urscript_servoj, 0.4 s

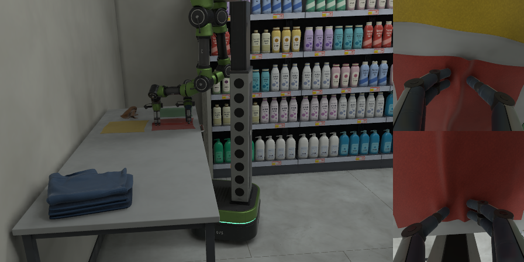R joints -49 -16 100 37 -65 112, 235 53 817, 0 1 -100, 30 -95 0, 31, tips 0 -25 145, 12 23 146, -12 23 146. L joints -7 -6 91 38 -71 106, 436 115 817, 0 0 -100, 31 -95 0, 29, tips 0 24 145, 12 -22 146, -12 -22 146. Torso joints 740. Base. Camera -415 2246 1452, 25 -92 -30, -97 -25 -4
servoj([-0.8635, -0.2770, 1.7490, 0.6471, -1.1422, 1.9476]) # right
rq_move(193) # right
set_thumb([0.000, -0.025, 0.145]) # right
set_index([0.012, 0.023, 0.146]) # right
set_middle([-0.012, 0.023, 0.146]) # right
servoj([-0.1145, -0.1053, 1.5951, 0.6686, -1.2383, 1.8527]) # left
rq_move(197) # left
set_thumb([0.000, 0.024, 0.145]) # left
set_index([0.012, -0.022, 0.146]) # left
set_middle([-0.012, -0.022, 0.146]) # left
set_torso([0.740])
set_base([0.000, 0.000, 0.0000])

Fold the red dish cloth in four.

servoj([-0.8623, -0.2764, 1.7448, 0.6463, -1.1428, 1.9464]) # right
rq_move(255) # right
set_thumb([0.000, -0.003, 0.137]) # right
set_index([0.012, 0.006, 0.141]) # right
set_middle([-0.012, 0.007, 0.141]) # right
servoj([-0.1151, -0.1066, 1.5893, 0.6683, -1.2362, 1.8513]) # left
rq_move(237) # left
set_thumb([0.000, 0.011, 0.142]) # left
set_index([0.012, -0.012, 0.144]) # left
set_middle([-0.012, -0.013, 0.144]) # left
set_base([0.000, 0.000, -0.0001])
